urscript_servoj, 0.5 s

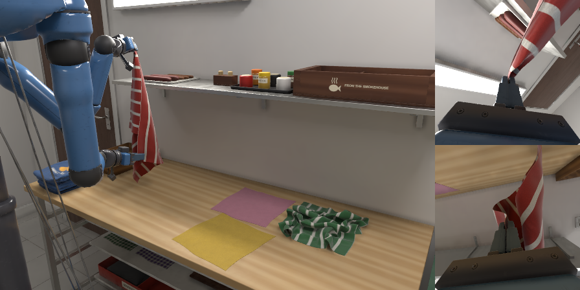R joints -46 -4 88 -78 -52 87, 521 -4 204, 97 -11 -22, 11 99 -1, 6. L joints -45 34 126 -64 -85 39, 559 22 671, 94 33 -7, -33 88 -34, 2. Torso joints 842. Base. Camera -545 -1105 724, 80 52 -30, 54 -84 -2
servoj([-0.8109, -0.0661, 1.5387, -1.3676, -0.9157, 1.5169]) # right
rq_move(238) # right
servoj([-0.7802, 0.5855, 2.1928, -1.1184, -1.4821, 0.6741]) # left
rq_move(248) # left
set_torso([0.842])
set_base([0.000, 0.000, 0.0000])

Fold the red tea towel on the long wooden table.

servoj([-0.7825, -0.0909, 1.5795, -1.3417, -0.8811, 1.4517]) # right
rq_move(255) # right
servoj([-0.7745, 0.5829, 2.2024, -1.1084, -1.4850, 0.6611]) # left
rq_move(253) # left
set_base([0.000, 0.000, 0.0002])
